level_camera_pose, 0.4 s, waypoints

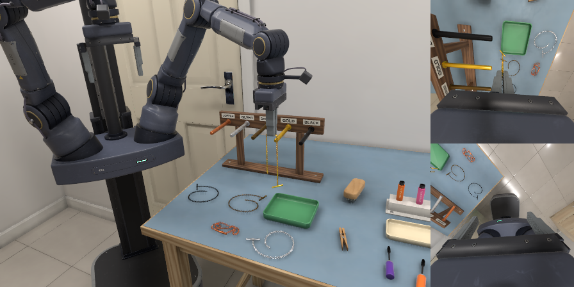R -263 115 809, 0 100 0, -93 0 -38, 110. L 128 298 799, 0 100 0, -49 0 -87, 2. Camera 512, -3 37 93, 100 8 0
R434529452500600500407500462110 L532574450500600500451500413002

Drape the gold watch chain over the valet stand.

L532574450500600500451500413000
